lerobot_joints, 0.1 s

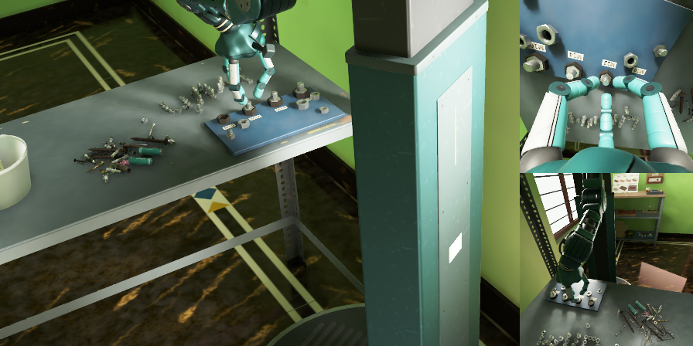R joints 21 11 71 -36 -98 -67, 364 -179 757, 1 0 -100, 70 71 1, 24, tips 0 -21 153, 18 10 152, -17 10 153. Torso joints 752. Base. Camera -649 1034 1566, 54 -65 -54, -81 -57 -12
{"j1.pos": 21.2, "j2.pos": 11.4, "j3.pos": 70.6, "j4.pos": -36.3, "j5.pos": -98.2, "j6.pos": -66.6, "grip.pos": 16, "thumb_x.pos": 0.0, "thumb_y.pos": -20.8, "thumb_z.pos": 152.6, "index_x.pos": 17.8, "index_y.pos": 10.3, "index_z.pos": 152.1, "middle_x.pos": -17.3, "middle_y.pos": 10.0, "middle_z.pos": 152.6, "t1.pos": 752.4, "forward.pos": 0.0, "left.pos": 0.0, "turn_left.pos": 0.0}

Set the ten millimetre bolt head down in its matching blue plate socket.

{"j1.pos": 21.2, "j2.pos": 11.3, "j3.pos": 71.2, "j4.pos": -36.4, "j5.pos": -98.6, "j6.pos": -66.9, "grip.pos": 16, "thumb_x.pos": 0.0, "thumb_y.pos": -20.7, "thumb_z.pos": 151.9, "index_x.pos": 16.8, "index_y.pos": 10.3, "index_z.pos": 152.1, "middle_x.pos": -17.7, "middle_y.pos": 10.3, "middle_z.pos": 152.8, "t1.pos": 752.5, "forward.pos": 0.1, "left.pos": 0.0, "turn_left.pos": 0.0}
